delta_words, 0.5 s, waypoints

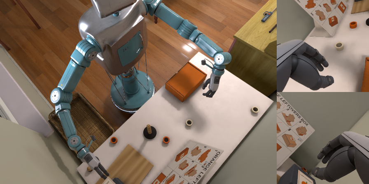R -281 1046 47, 48 69 -54, 51 -72 -47, 22, tips 15 28 124, 21 65 126, 4 65 125. L 285 1083 503, -31 95 3, -4 -4 100, 24, tips 15 -27 124, 21 -66 126, 4 -66 125. Base. Camera 2021, -10 90 43, 99 11 0

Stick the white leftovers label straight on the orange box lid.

R left 40 down 31 near 31 tipnear 8 cw 2 tipright 3 close 1t500500500i500500500m500500500 L away 1 close 1t500500501i500500500m500499500
